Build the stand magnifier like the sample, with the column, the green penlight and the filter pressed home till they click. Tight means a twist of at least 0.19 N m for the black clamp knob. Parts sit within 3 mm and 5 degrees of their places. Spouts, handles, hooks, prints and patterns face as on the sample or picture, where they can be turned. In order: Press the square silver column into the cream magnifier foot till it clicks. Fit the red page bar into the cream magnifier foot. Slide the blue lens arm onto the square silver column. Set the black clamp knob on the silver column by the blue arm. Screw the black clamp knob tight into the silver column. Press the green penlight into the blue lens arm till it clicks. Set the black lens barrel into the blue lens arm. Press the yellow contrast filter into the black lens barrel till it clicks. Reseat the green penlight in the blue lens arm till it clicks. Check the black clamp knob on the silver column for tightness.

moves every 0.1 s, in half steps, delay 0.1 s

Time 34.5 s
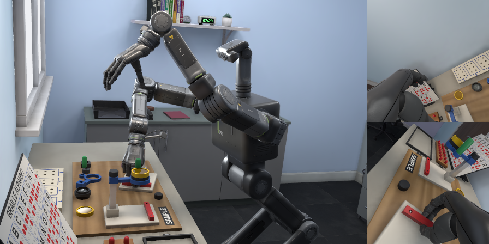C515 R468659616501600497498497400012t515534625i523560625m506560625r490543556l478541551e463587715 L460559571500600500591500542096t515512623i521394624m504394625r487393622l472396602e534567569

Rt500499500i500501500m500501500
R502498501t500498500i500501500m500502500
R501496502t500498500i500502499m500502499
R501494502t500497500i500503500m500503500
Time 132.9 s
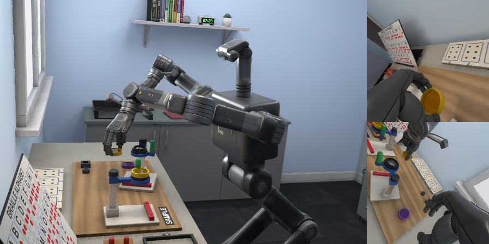C515 R466605690500600500429500429040t515519624i524574625m506574625r490540566l479539560e495577783 L451623610499600500542501591050t515488625i524422626m506423625r490457555l478459551e523573581

L567462551500512500500e522452497
L570476552501512498500e520452504
L567492549501512498500e520450511
L545514532e511472507
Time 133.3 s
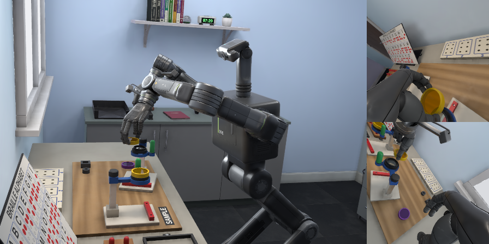C515 R466605690500600500429500429040t515519624i524574625m506574625r490540566l479539560e495577783 L465617622499600500550501586050t515488625i524422626m506423625r490457555l478459551e527563581

L522530512500504500500
L507526504501504498500
L502508499
hold
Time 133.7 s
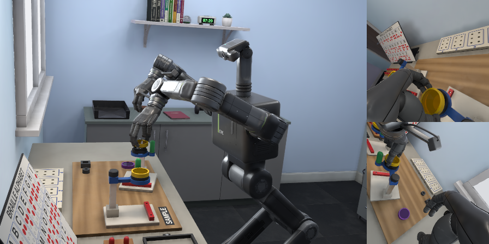C515 R466605690500600500429500429040t515519624i524574625m506574625r490540566l479539560e495577783 L469622625500600500553500585050t515488625i524422626m506423625r490457555l478459551e527564581

hold
hold
hold
L501498498
